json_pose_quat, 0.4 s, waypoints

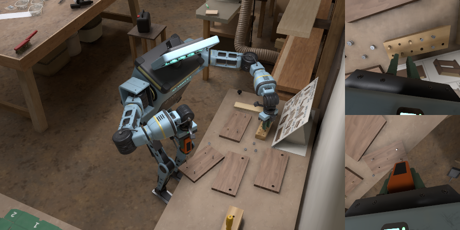R 403 -270 1017, 0 0 -100, -26 -96 0, 42. L 604 241 857, 0 0 -100, 25 97 0, 22. Base. Camera 1158 -1180 2312, -50 54 -68, 77 64 -5
{"right": {"position": [0.403, -0.270, 1.017], "rotation": [0.002, 0.991, -0.133, 0.000], "gripper": 0.042}, "left": {"position": [0.604, 0.241, 0.857], "rotation": [0.002, 0.128, 0.992, 0.001], "gripper": 0.022}, "base": [0.000, 0.000, 0.000]}

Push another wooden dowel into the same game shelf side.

{"right": {"position": [0.403, -0.270, 1.018], "gripper": 0.032}, "left": {"position": [0.604, 0.240, 0.832]}}
